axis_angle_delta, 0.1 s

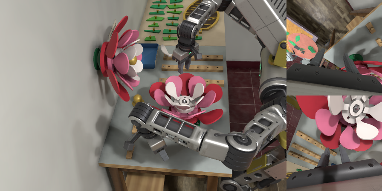R 421 -30 220, 10 -6 -99, 53 85 0, 30. L 415 407 212, -19 -14 -97, 61 -79 0, 60. Base. Camera 209 1012 1086, 27 -67 -69, -95 -28 -10

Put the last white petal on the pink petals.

right position: 2.3 -5.7 -2.1; rotation: -0.02 -0.01 -1.00 23.5
left position: 0.0 0.0 0.0
base: 0.0 0.0 0.0
